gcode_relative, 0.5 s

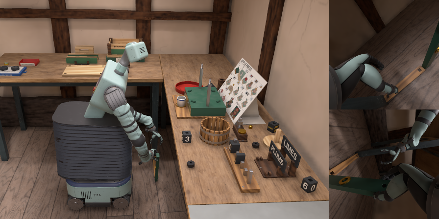R 414 76 271, 57 26 -78, -3 95 30, 34, tips 12 11 105, 16 57 105, 2 58 105. L 411 289 251, -17 -18 -97, -98 2 17, 63, tips 13 -2 105, 11 -77 105, 2 -77 105. Base. Camera 343 -1838 1689, 6 88 -47, 100 -5 3

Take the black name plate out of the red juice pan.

T1 G91 G1 X-1.2 Y9.5 Z-0.2 A0.0 B0.0 C0.0 S19.1
